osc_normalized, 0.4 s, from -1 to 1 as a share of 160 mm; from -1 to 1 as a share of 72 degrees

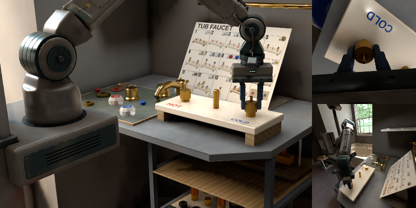R 530 -300 94, 0 0 -100, -60 80 0, 34. Base. Camera -557 -961 496, 69 66 -30, 68 -73 -4

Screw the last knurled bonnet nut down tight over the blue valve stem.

[-0.001, 0.001, -0.001, 0.002, 0.005, -0.439, 1.00, 0.000, 0.000, 0.000]
